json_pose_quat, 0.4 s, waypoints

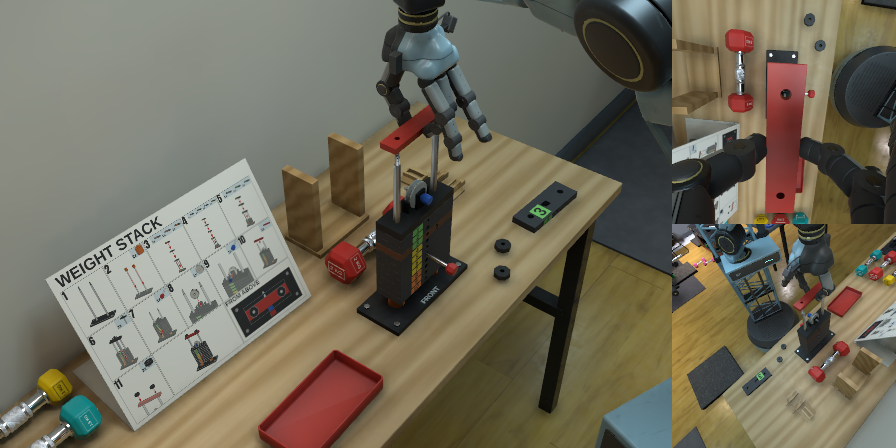R 704 166 395, -2 -1 -100, -94 -34 3, 25, tips 0 -26 175, 30 108 170, 0 22 176, -30 95 176. Camera -248 825 1186, 67 -35 -66, -49 -87 -4
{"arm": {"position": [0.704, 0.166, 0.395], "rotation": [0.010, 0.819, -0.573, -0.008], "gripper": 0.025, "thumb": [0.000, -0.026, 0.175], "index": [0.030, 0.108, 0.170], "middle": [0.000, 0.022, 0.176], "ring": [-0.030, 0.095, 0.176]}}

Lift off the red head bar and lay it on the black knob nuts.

{"arm": {"position": [0.674, 0.141, 0.396], "rotation": [0.009, 0.844, -0.537, -0.004], "gripper": 0.010, "thumb": [0.000, 0.001, 0.163], "index": [0.030, 0.109, 0.170], "middle": [0.000, -0.018, 0.155]}}
